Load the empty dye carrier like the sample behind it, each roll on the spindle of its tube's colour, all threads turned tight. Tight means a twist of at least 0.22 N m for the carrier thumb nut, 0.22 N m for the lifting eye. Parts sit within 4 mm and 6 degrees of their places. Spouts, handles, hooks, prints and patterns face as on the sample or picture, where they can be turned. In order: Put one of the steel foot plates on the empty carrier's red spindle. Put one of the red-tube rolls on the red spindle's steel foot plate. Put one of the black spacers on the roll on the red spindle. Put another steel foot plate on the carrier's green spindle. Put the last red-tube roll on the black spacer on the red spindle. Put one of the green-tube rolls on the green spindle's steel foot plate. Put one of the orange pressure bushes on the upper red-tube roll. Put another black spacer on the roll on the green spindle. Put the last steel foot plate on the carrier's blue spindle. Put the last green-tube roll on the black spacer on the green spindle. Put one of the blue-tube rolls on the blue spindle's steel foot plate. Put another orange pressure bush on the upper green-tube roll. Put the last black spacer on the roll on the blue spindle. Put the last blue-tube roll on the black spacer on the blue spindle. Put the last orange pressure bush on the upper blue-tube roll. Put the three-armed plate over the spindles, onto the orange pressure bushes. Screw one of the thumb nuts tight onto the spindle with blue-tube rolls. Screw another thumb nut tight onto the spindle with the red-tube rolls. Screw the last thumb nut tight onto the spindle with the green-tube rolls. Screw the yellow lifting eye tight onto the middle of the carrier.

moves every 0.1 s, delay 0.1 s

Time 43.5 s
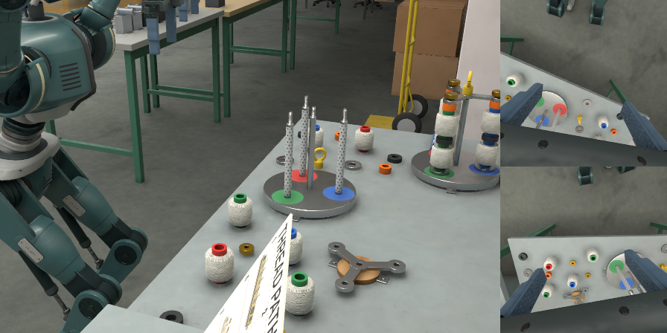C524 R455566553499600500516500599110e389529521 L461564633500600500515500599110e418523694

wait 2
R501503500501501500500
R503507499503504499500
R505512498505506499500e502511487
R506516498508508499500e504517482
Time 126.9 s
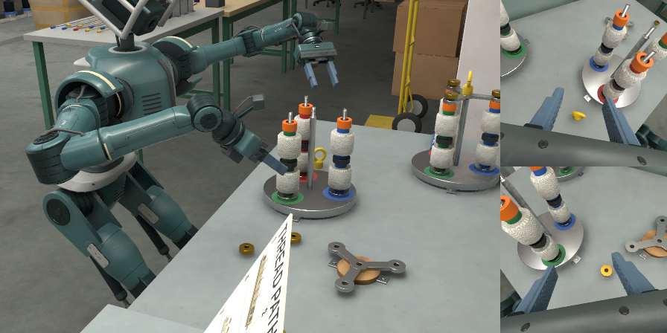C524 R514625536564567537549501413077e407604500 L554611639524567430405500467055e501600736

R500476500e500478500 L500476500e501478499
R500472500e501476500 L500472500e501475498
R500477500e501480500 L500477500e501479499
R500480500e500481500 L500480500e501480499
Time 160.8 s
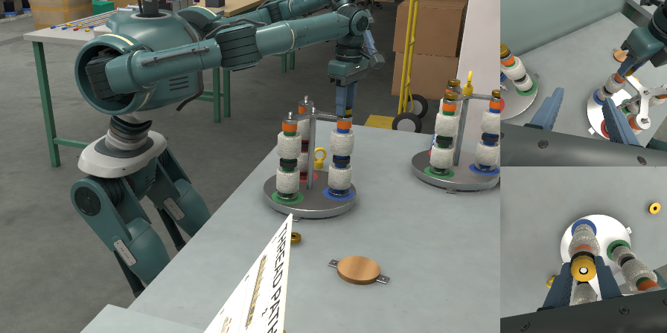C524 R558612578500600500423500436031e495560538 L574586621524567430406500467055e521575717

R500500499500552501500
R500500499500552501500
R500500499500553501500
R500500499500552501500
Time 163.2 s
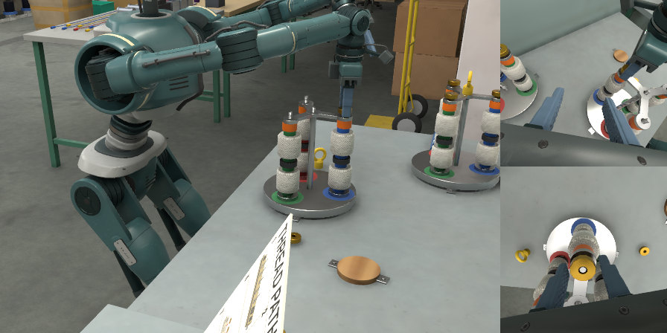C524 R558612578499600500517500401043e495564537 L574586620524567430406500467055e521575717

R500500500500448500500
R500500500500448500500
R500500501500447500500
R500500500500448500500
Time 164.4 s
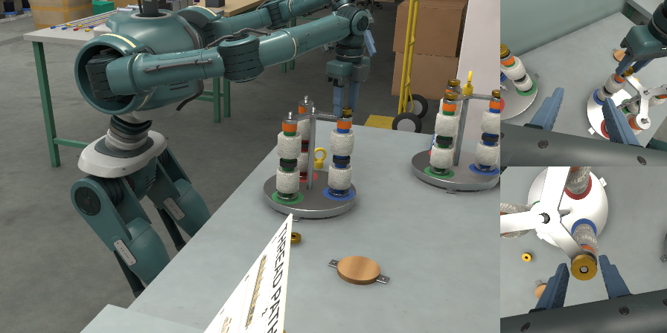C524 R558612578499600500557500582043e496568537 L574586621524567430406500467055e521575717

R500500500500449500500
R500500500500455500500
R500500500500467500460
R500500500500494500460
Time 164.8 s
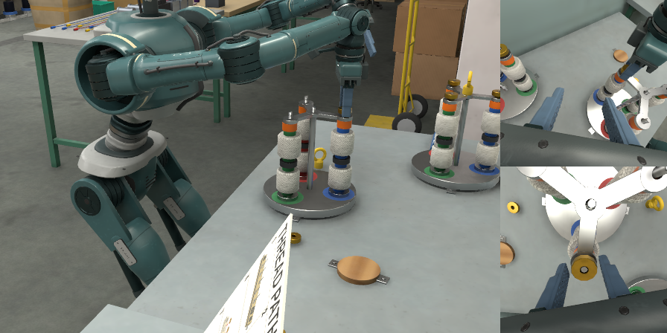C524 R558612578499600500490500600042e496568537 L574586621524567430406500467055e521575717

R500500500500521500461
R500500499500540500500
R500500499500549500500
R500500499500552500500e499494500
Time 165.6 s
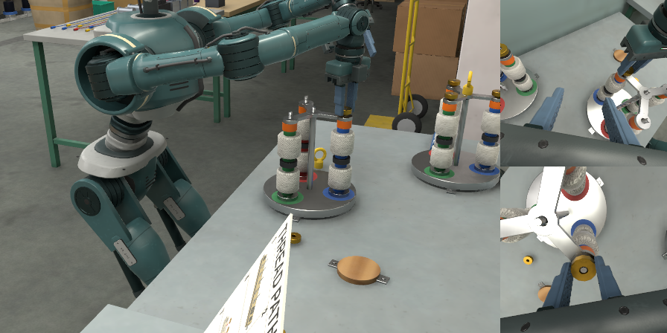C524 R558612579499600501586500550031e496566537 L574586621524567430406500467055e521575717

R500500499499553500500
R500500499500553501500
R500500499500552501500
R500500499499553501500
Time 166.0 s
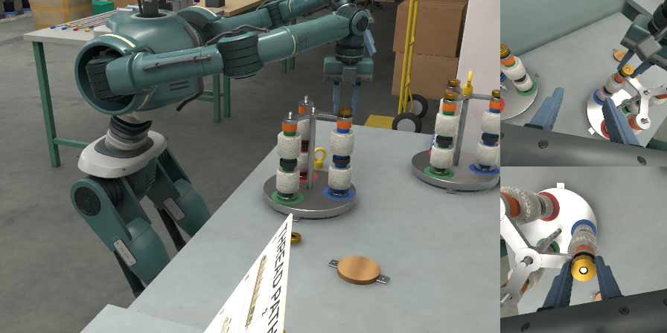C524 R558612579500600501597501474031e496565537 L574586621524567430406500467055e521575717

R500500499499553501500
R500500499500552501500
R500500499500553500500
R499500499500553501500
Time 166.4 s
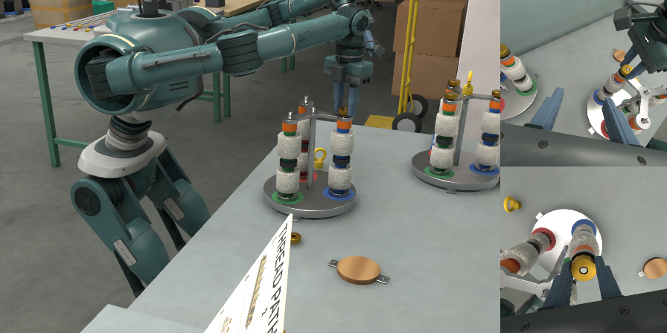C524 R558612579500600500558501419031e495564537 L574586621524567430406500467055e521575717

R499500499500553501500
R499500499500552501500
R499500499500552501500
R500500499500552501500
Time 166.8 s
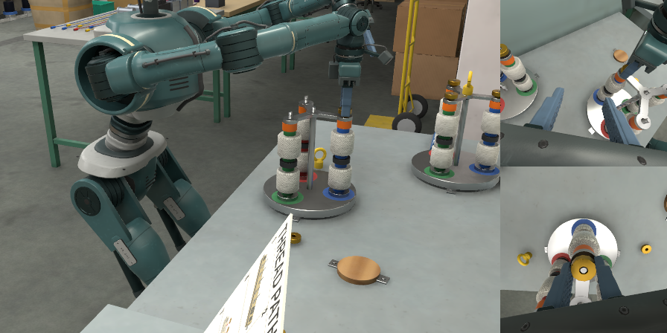C524 R558612579500600500473500404031e495563537 L574586621524567430406500467055e521575717

R500500499500553501500
R500500499500553500500
R500500499500552500500
R500500499500552501500
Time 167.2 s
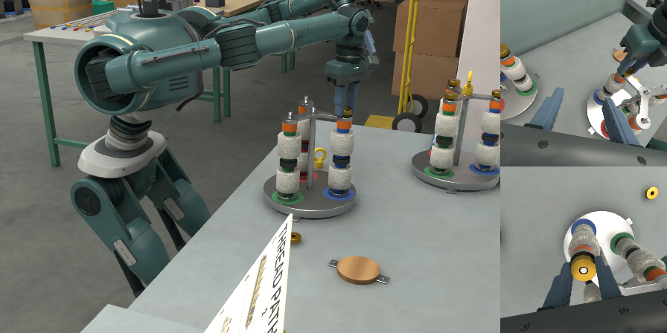C524 R558612578500600500413500451031e495561538 L574586621524567430406500467055e521575717

R500500499500552501500
R500500499500553501500e498492503
R500500499500551501500
R500500499499544501500
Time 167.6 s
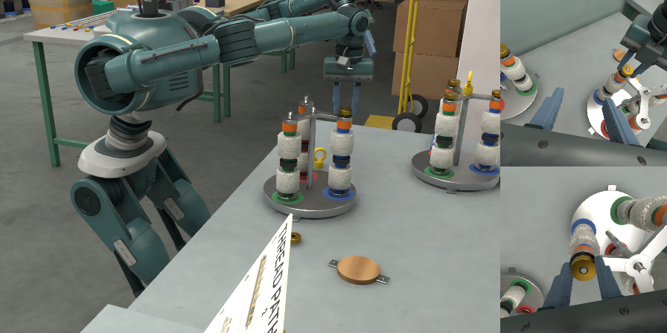C524 R558612578500600501404499528031e494558538 L574586621524567430406500467055e521575717

R500500499499535501500
R500500499500520500500
R500500499500507500500
hold
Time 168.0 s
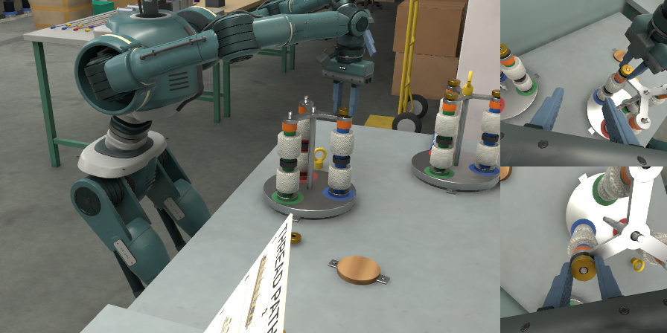C524 R558612578500600500424499565031e494557539 L574586621524567430406500467055e521575717

hold
R500500499500486500512
R500500499500470500500
R500500500500458500500
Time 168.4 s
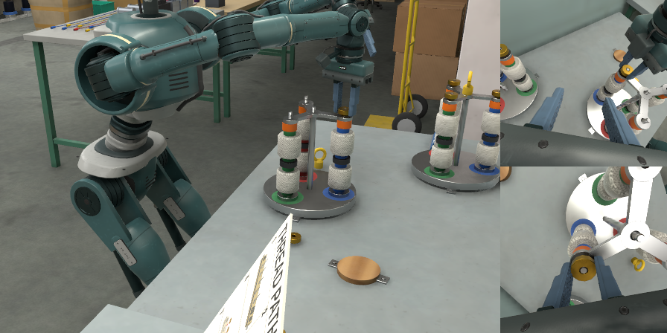C524 R558612578500600500416499554036e494558539 L574586621524567430406500467055e521575717

R500500501500451500500
R500500500500448500500
R500500500500448500500
R500500500500447500500
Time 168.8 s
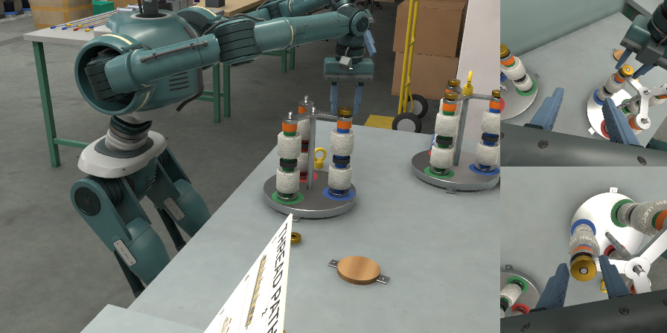C524 R558612578499600500401499484043e494560538 L574586621524567430406500467055e521575717

R500500501500448500500
R500500500500448500500
R500500500500447499500
R500501500500447500500
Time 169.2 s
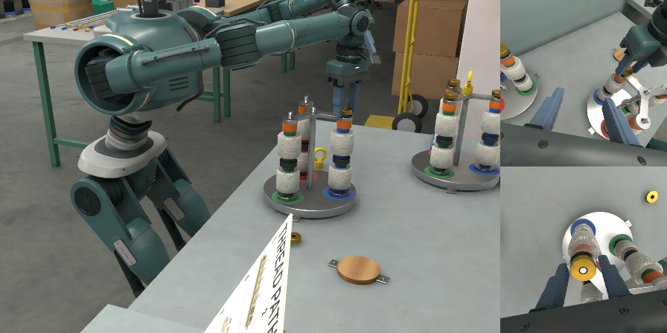C524 R558612578499600500434499425043e495562538 L574586621524567430406500467055e521575717

R500500500500448500500
R500500500501447500500
R500500500501448500500
R500500500500448500500
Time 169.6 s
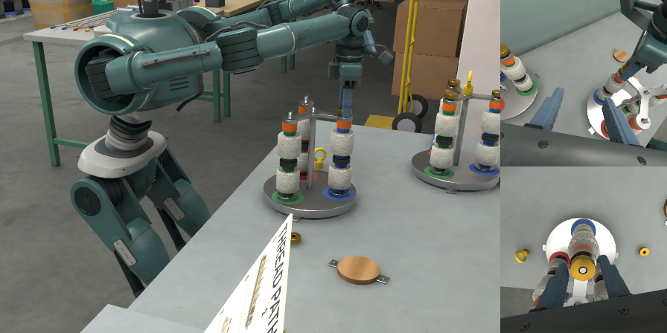C524 R558612578499600500517501402043e495564537 L574586621524567430406500467055e521575717

R500500500500447500500
R500500500500448500500
R500500500500448499500
R500500500500447499500
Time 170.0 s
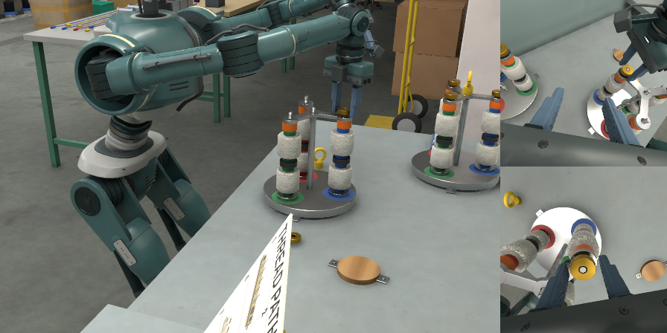C524 R558612578499600500582501443043e496565537 L574586621524567430406500467055e521575717

R500500500500448500500
R500500500500448501500
R500500500500447500500
R500500500501447500500
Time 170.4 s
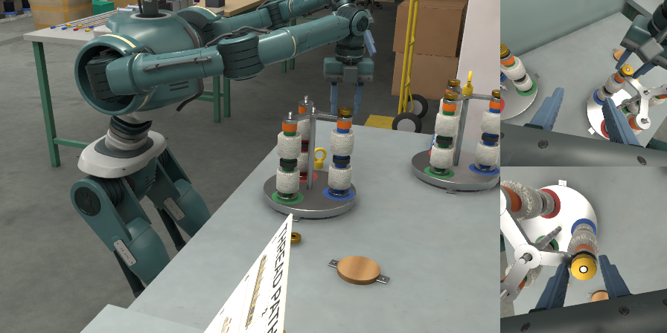C524 R558612578499600500598501518043e496567537 L574586621524567430406500467055e521575717

R500500500500449500500
R500500500500455500500
R500500501500468500460
R500500500500495500460
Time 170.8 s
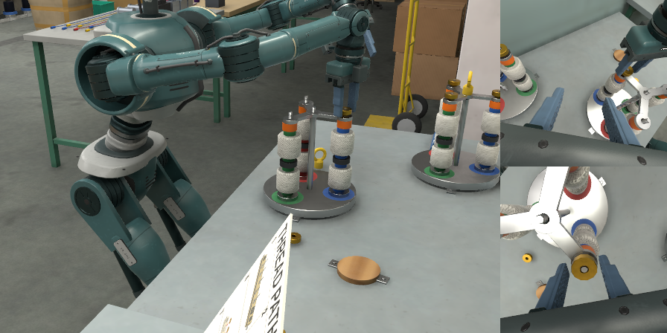C524 R558612578499600500567500574043e496568537 L574586621524567430406500467055e521575717

R500500500500521500460
R500500500500540500467
R500500499500550500500
R500500499500552500500e499493500
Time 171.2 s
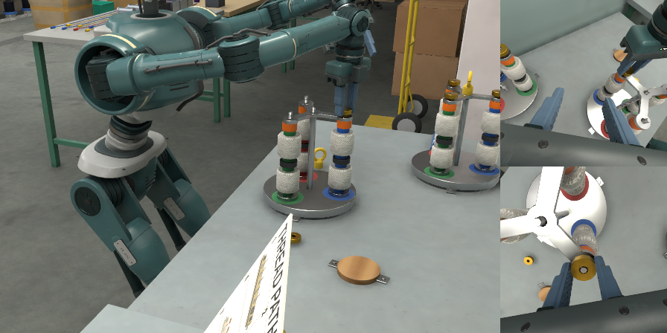C524 R558612579499600500586500550031e496567537 L574586621524567430406500467055e521575717

R500500499500553500500
R500500499500553500500
R500500499500554501500
R500500499500554501500
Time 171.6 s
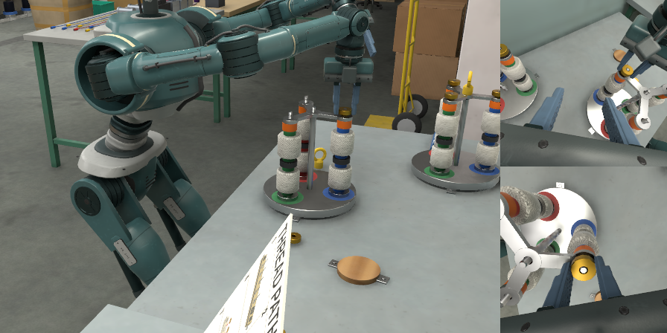C524 R558612579500600500596500474031e496565537 L574586621524567430406500467055e521575717

R500500499500554501500
R500500499500553501500
R500500499500553501500
R500500499500554501500
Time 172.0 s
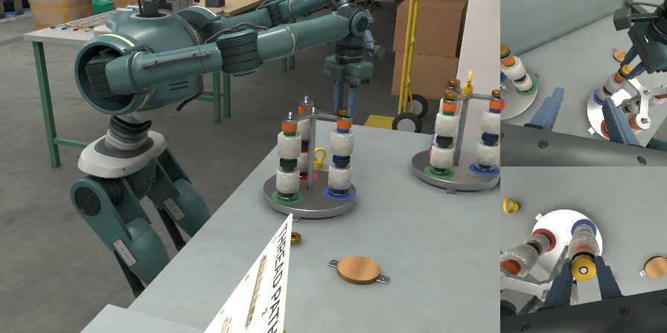C524 R558612579500600500548500412031e495564537 L574586621524567430406500467055e521575717

R500500499500553501500
R500500499500553500500
R500500499500553500500
R500500499500554500500
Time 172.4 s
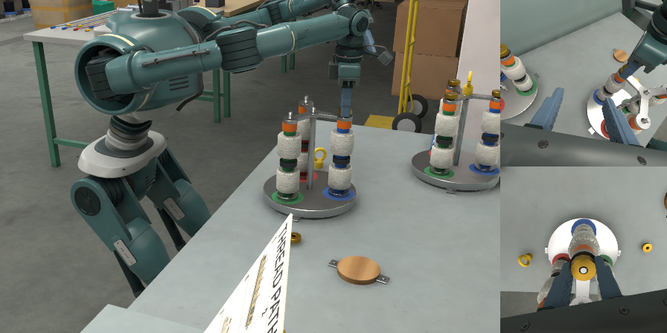C524 R558612579499600500470500405031e495562537 L574586621524567430406500467055e521575717

R500500499500553501500
R500500499500554501500
R500500499500554500500
R500500499500553500500
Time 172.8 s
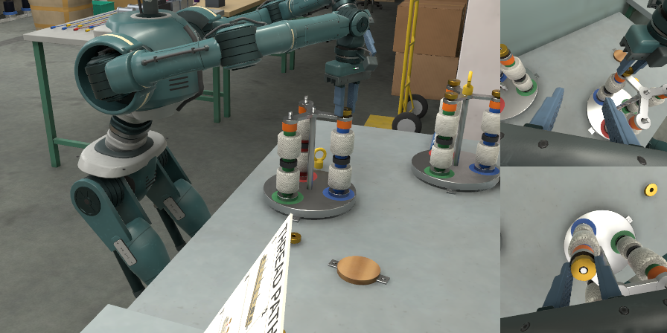C524 R558612579499600500411500455031e495561538 L574586621524567430406500467055e521575717

R500500499500552501500
R500500499500545501500
R500500499500536501500
R500500499500520501500
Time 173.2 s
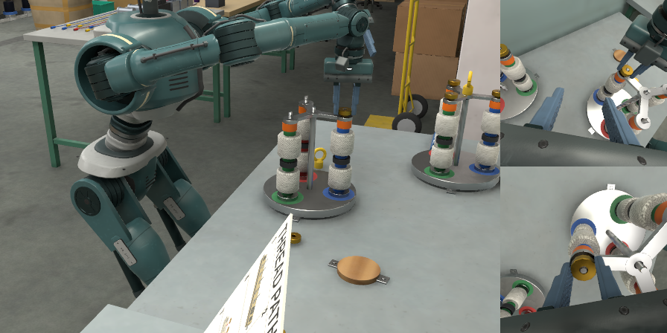C524 R558612579500600500403500524031e494559538 L574586621524567430406500467055e521575717

R500500499500507501500
hold
hold
R500500499500510501500
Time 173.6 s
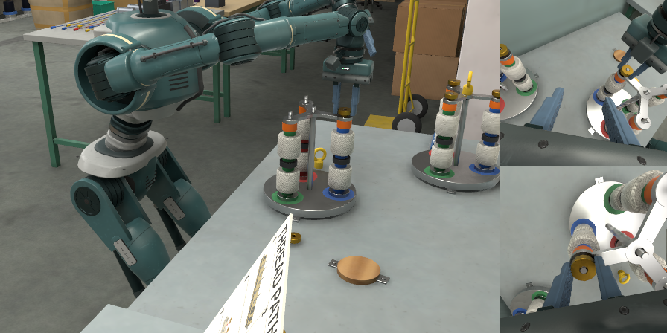C524 R558612579500600500407500536031e494559538 L574586621524567430406500467055e521575717

R500500499500521501500
R500500499500525501500
R500500499500523501500
R500500499500515501500
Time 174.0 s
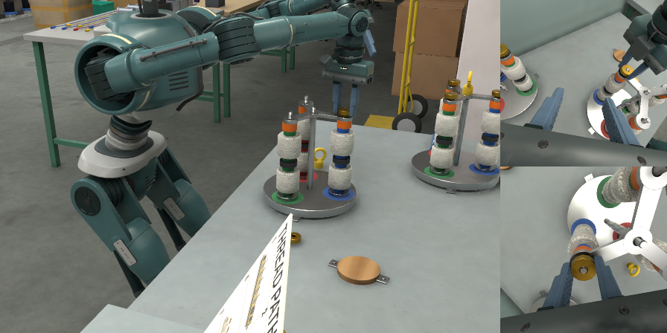C524 R558612579500600500419500558031e494558538 L574586621524567430406500467055e521575717

hold
hold
R500500499500486500512
R500500499500471500500
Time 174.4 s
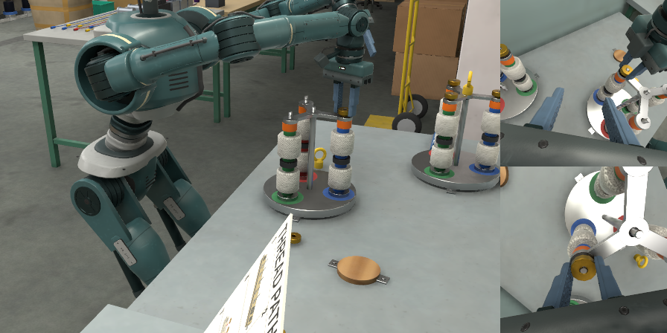C524 R558612578500600500425500567031e494558538 L574586621524567430406500467055e521575717

R500500500500459501500
R500500500500451501500
R500500501500448500500
R499500500500448500500
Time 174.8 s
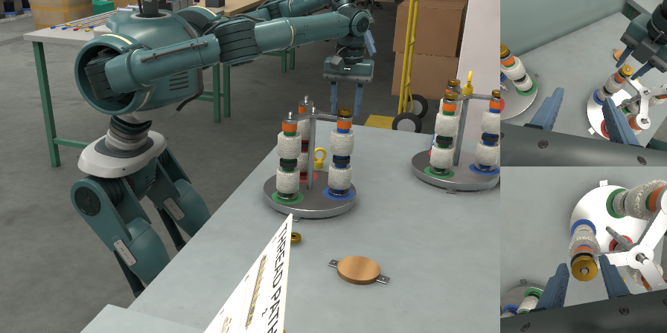C524 R558612578499600500400499508043e495560538 L574586621524567430406500467055e521575717

R500500500500447500500
R500500500500448500500
R500500500500448499500
R500500500501447500500
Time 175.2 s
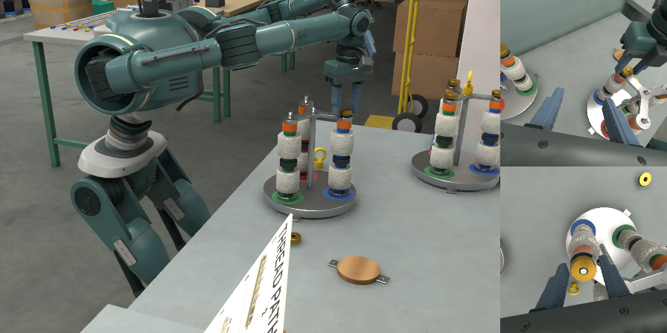C524 R558612578499600500424499435043e495562538 L574586621524567430406500467055e521575717

R500500500500448500500
R500500500500448500500
R500500500500448500500
R500500500500447500500
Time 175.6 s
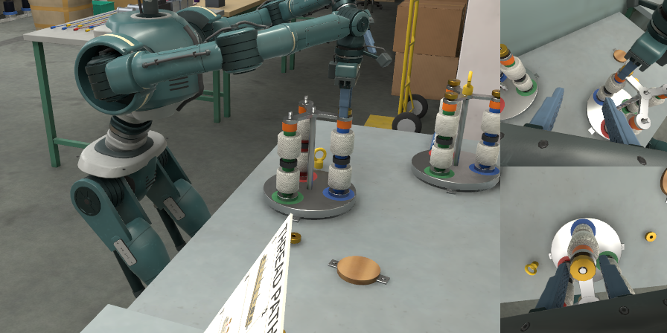C524 R558612578499600500492500400043e495564537 L574586621524567430406500467055e521575717

R500500500501447500500
R500500500501448500500
R500500500500448499500
R500500501500448499500
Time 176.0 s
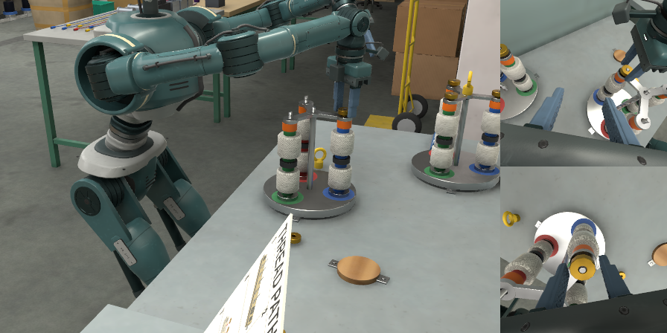C524 R558612578499600500566501425043e496565537 L574586620524567430406500467055e521575717

R500500500500448500500
R500501500500448500500
R500501500500447500500
R500500500500447500500
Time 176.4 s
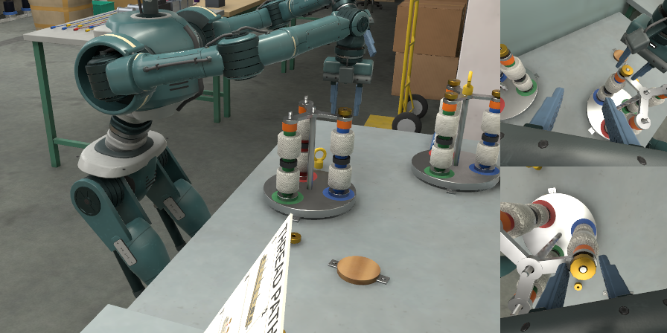C524 R558612578499600500600501494043e496567537 L574586621524567430406500467055e521575717

R500499500500448500500
R500500500500448500500
R500500500500448500500
R500500500500447500500
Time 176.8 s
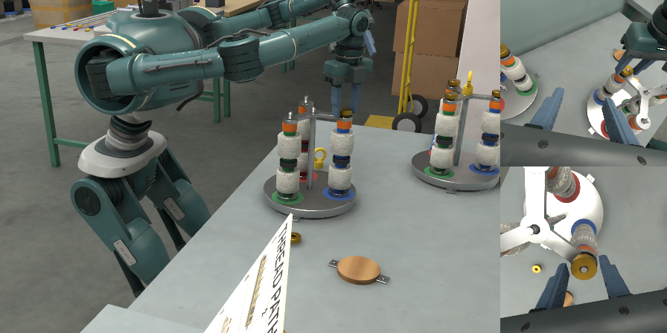C524 R558612578499600500575500566043e496568537 L574586621524567430406500467055e521575717

R500500500500447500500
R500500500500449500500
R500500500500456500500
R500500500500468500460
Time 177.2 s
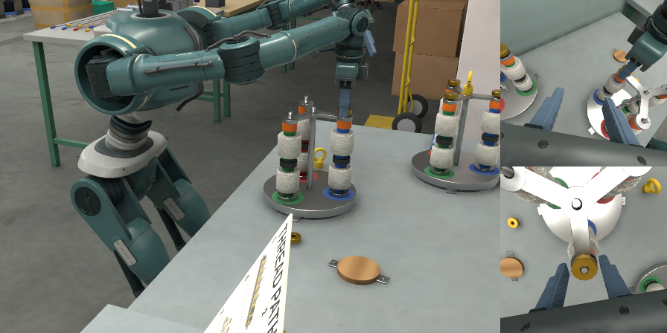C524 R558612578499600500507500600043e496569537 L574586621524567430406500467055e521575717

R500500500500494500460
R500500500500521500460
R500500500500540500467
R500500499500550500500e500495500
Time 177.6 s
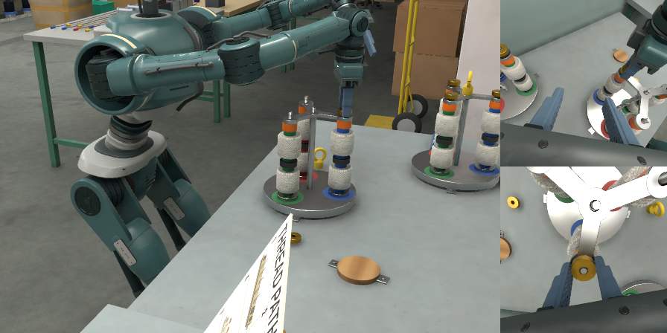C524 R558612579499600500511500599031e496569537 L574586621524567430406500467055e521575717

R500500499500553500500
R500500499500553500500
R500500499500553501500
R500500499500553501500
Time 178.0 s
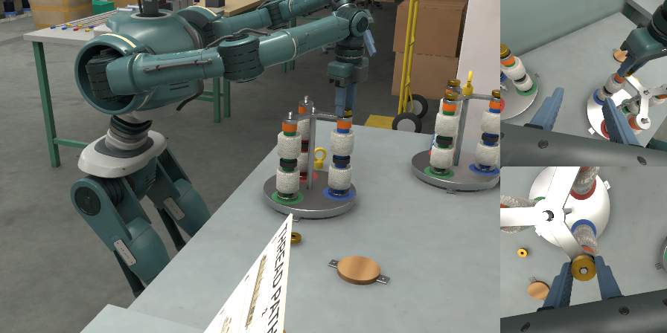C524 R558612579500600500578500563031e496567537 L574586621524567430406500467055e521575717

R500500499500554500500
R500500498500553500500
R500500498500553501500
R500500498500553501500
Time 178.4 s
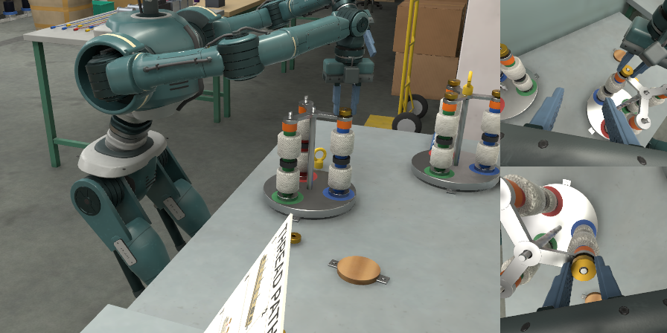C524 R558612579500600501599500487031e496566537 L574586621524567430406500467055e521575717

R500500499500553501500
R500499499500554501500
R499499499500553501500
R499499499500553501500
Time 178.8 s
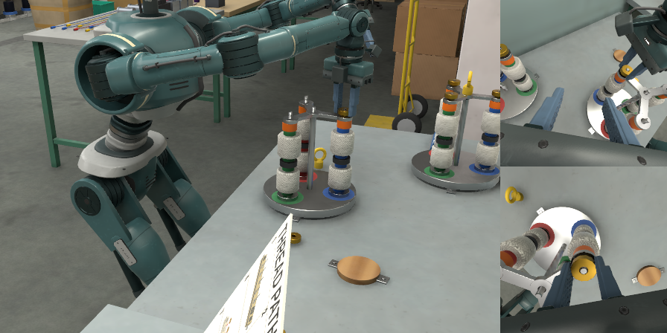C524 R558612579500600500560500420031e496565537 L574586621524567430406500467055e521575717

R499499499500554501500
R499499499500554501500e499493502
R499499499500553501500
R499499499500554501500
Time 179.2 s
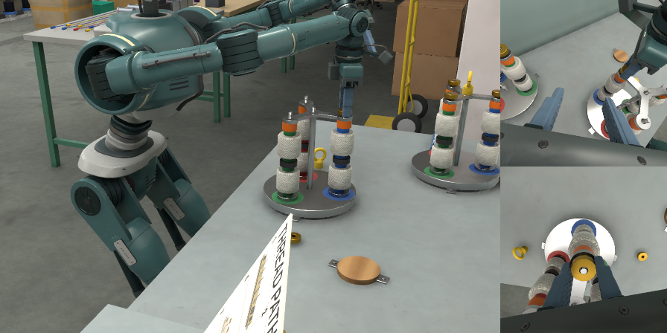C524 R558613579500600500485500401031e495563537 L575586621524567430406500467055e521575717

R499499499500554501500
R499499499500553501500
R499499499500546500500
R500499499500536500500
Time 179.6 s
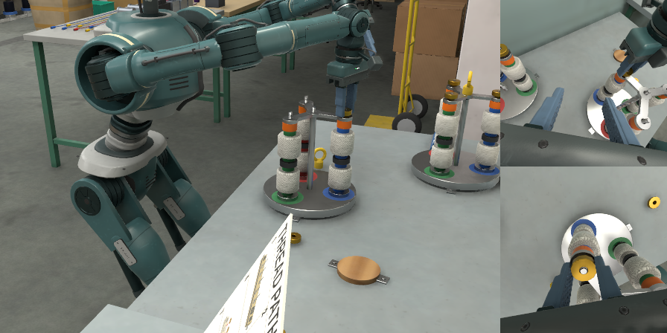C524 R558613578499600500420500440031e495561538 L574586621524567430406500467055e521575717

R500499499500522500500
hold
hold
hold
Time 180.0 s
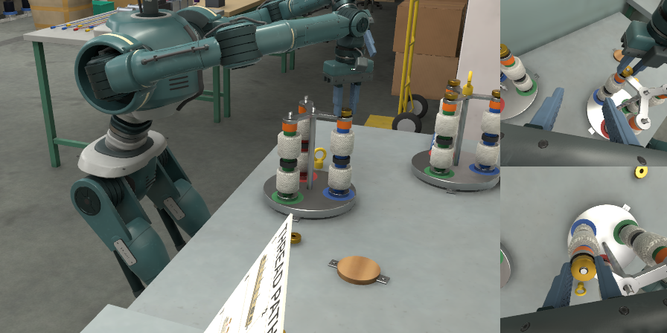C524 R558613578500600500408500461031e495561538 L574586621524567430406500467055e521575717

R500499500500512500500
R500499499500523500500
R500499499500527500500
R500499500500526500500
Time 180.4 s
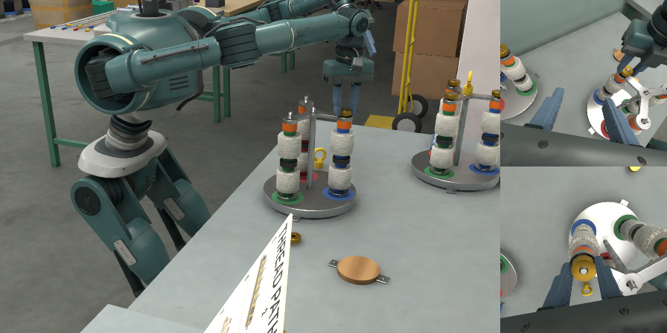C524 R558613578500600500402500480031e495560538 L574586621524567430406500467055e521575717

R500499500500517501500
hold
R500499500500502500500
hold
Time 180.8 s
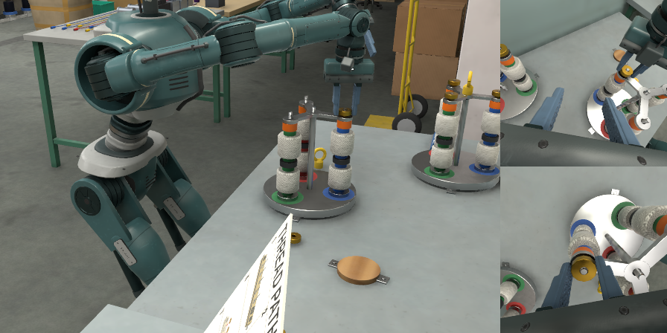C524 R558613578499600500400499499032e495560538 L574586621524567430406500467055e521575717

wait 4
R500498501
hold
hold
R500498501500501500520
hold
R499500500
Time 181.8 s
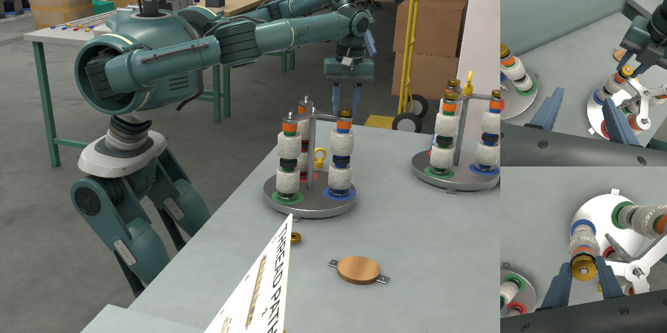C524 R558612578499600500400499500038e495560538 L574586620524567430406500467055e521575717

hold
hold
hold
R500496500
R500489500
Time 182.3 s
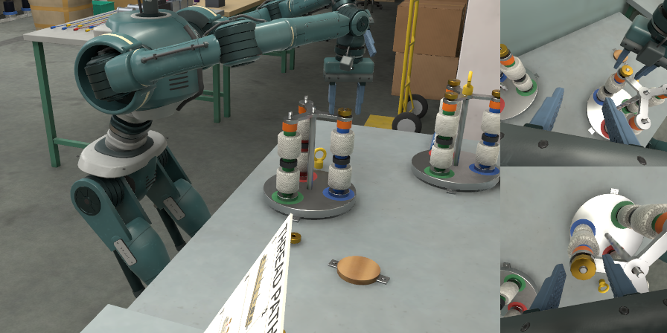C524 R558612578499600500400499500052e495560538 L574586621524567430406500467055e521575717

R498482497500494500500
R494479491500483500500
R487484481500472500500
R480497470500464500500
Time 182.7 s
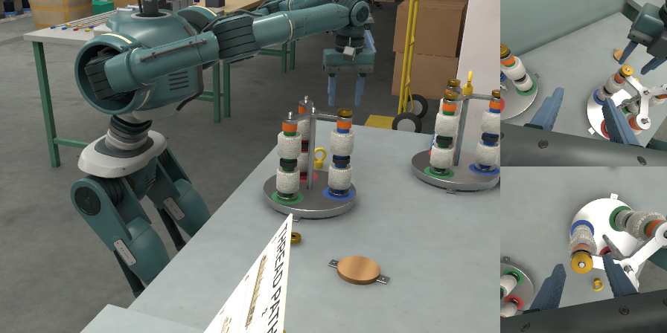C524 R556604576499600500401499483052e492556534 L574586621524567430406500467055e521575717

R476511463500460500500
R476523464501458500500
R479533469501457500500
R482538473500458500500
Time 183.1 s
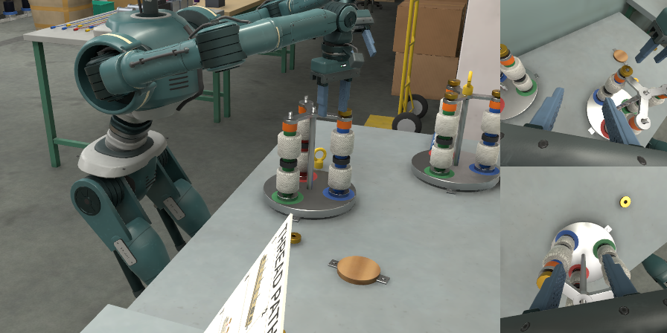C524 R546611561500600501429500430052e484562515 L574586620524567430406500467055e521575717

R483541474500458500500
R483541475500458500500e484519475
R483541475500458500500
R484541476500458500500
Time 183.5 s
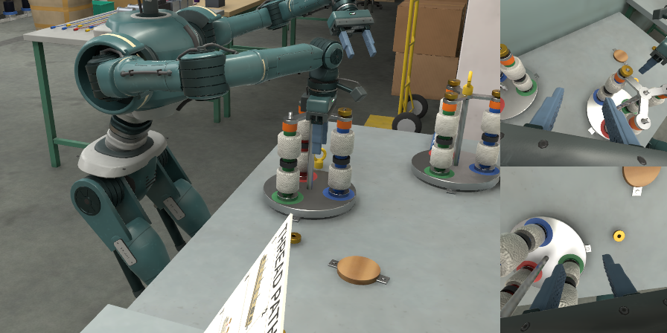C524 R538628549499600501485500401052e477571503 L574586620524567430406500467055e521575717

R484542475500458500500
R483542475500458500500
R483540476500458500500
R484539477500457500500
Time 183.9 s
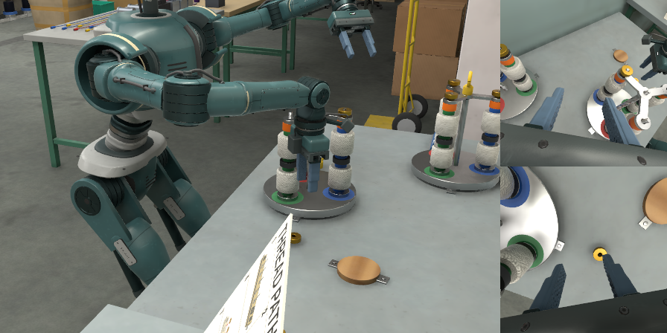C524 R531647539499600501547501412052e469580495 L574586620524567430406500467055e521575717

R487533480500461500500
R491523486500467500500
R495512493500478500500e494501496
R498505497500490500500
